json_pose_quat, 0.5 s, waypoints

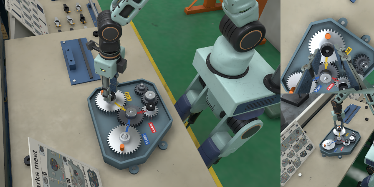R 439 -66 95, 0 -2 -100, -68 -74 2, 38. Base. Camera 605 551 828, -27 -60 -75, -94 34 7
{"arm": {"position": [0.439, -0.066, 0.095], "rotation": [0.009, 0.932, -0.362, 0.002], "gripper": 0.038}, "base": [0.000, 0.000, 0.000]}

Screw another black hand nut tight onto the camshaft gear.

{"arm": {"rotation": [0.009, 0.931, -0.364, 0.002], "gripper": 0.018}}
